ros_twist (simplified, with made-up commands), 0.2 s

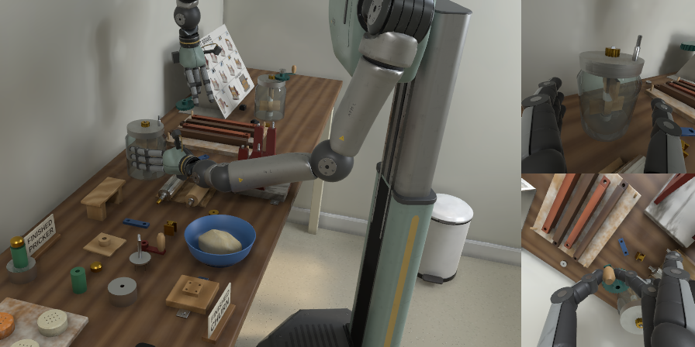R 494 -301 226, -8 -10 -99, -36 93 -7, 9, tips 0 -14 144, 23 87 141, 0 14 146, -23 78 145. L 599 -126 100, 61 -79 -9, -79 -62 1, 126, tips 0 76 145, 23 -74 146, 0 -74 147, -23 -74 146. Base. Camera 475 1311 792, -11 -88 -47, -99 10 6

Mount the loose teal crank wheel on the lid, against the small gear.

right_twist: {linear: {x: 0.151, y: 0.109, z: 0.023}, angular: {x: 0.09, y: -0.22, z: -1.20}}
right_gripper: {position: 0.000}
right_thumb: {thumb_x: 0.000, thumb_y: 0.000, thumb_z: 0.000}
right_index: {index_x: 0.000, index_y: 0.000, index_z: 0.000}
right_middle: {middle_x: 0.000, middle_y: 0.000, middle_z: 0.000}
right_ring: {ring_x: 0.000, ring_y: 0.000, ring_z: 0.000}
left_twist: {linear: {x: 0.000, y: 0.000, z: 0.000}, angular: {x: 0.00, y: 0.00, z: 0.00}}
left_gripper: {position: 0.126}
left_thumb: {thumb_x: 0.000, thumb_y: 0.000, thumb_z: 0.000}
left_index: {index_x: 0.000, index_y: 0.000, index_z: 0.000}
left_middle: {middle_x: 0.000, middle_y: 0.000, middle_z: 0.000}
left_ring: {ring_x: 0.000, ring_y: 0.000, ring_z: 0.000}
cmd_vel: {linear: {x: 0.000, y: 0.000}, angular: {z: 0.00}}
